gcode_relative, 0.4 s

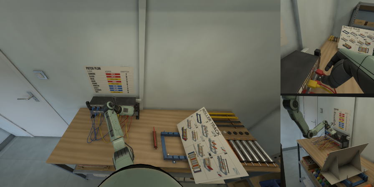R 688 91 167, 45 -9 -89, -8 -99 6, 10, tips 20 35 149, 22 75 151, 8 54 77, -14 51 69. Base. Head 0 41. Camera 114 0 902, 75 0 -66, 0 -100 0

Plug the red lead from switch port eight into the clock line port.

G91 G1 X0.0 Y0.0 Z0.0 A0.0 B0.0 C0.0 S0.0
M100 (thumb) 0.2 6.3 0.0
M100 (index) 1.1 -8.0 0.2
M100 (middle) 0.0 -2.8 9.9
M100 (ring) 0.0 -0.7 7.2
